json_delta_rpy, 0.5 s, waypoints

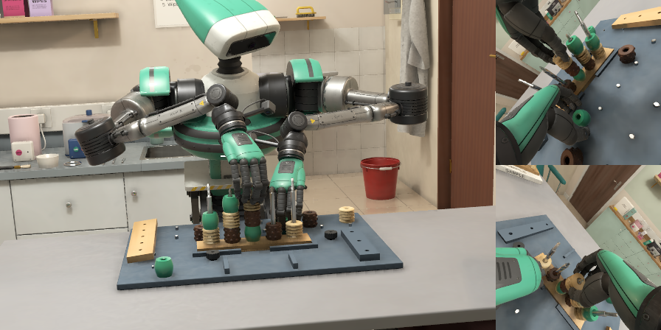R 561 4 127, 0 -1 -100, 94 33 0, 28, tips 15 25 124, 22 68 125, 4 69 125, -12 63 122, -27 65 109. L 478 74 44, -1 1 -100, -94 34 2, 46, tips 15 -16 124, 21 -77 126, 4 -77 125, -13 -78 122, -28 -80 110. Base. Camera 1998 -119 490, -98 8 -20, 9 99 -5

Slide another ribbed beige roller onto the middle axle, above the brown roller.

{"right": {"position": {"x": 0.1, "y": 0.2, "z": 0.4}, "rotation": {"roll": 0.2, "pitch": 0.3, "yaw": 0.4}, "grip": 0.35, "thumb": {"thumb_x": -0.2, "thumb_y": -3.0, "thumb_z": 0.3}, "index": {"index_x": 0.0, "index_y": 2.0, "index_z": 0.0}, "middle": {"middle_x": 0.0, "middle_y": 2.0, "middle_z": 0.0}, "ring": {"ring_x": 0.0, "ring_y": 3.2, "ring_z": 0.0}, "little": {"little_x": 0.0, "little_y": 3.2, "little_z": 0.0}}, "left": {"position": {"x": -0.2, "y": 0.0, "z": -0.2}, "grip": 0.30, "thumb": {"thumb_x": 0.1, "thumb_y": -9.2, "thumb_z": 0.0}, "index": {"index_x": 0.0, "index_y": 9.0, "index_z": 0.0}, "middle": {"middle_x": 0.0, "middle_y": 7.7, "middle_z": 0.0}, "ring": {"ring_x": 0.0, "ring_y": 7.7, "ring_z": 0.0}, "little": {"little_x": 0.0, "little_y": 9.3, "little_z": 0.0}}}
